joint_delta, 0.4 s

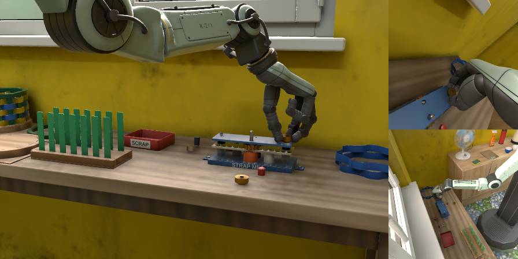R joints 38 27 67 -22 -64 39, 580 -460 78, 0 0 -100, 30 -95 0, 16, tips 14 36 148, 32 69 150, 9 73 150, -13 52 67. Torso joints 698. Camera -351 -339 304, 97 9 -23, 9 -100 0

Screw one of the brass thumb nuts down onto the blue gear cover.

R468537439403427714484t515525492i497490496m499485493r500500500
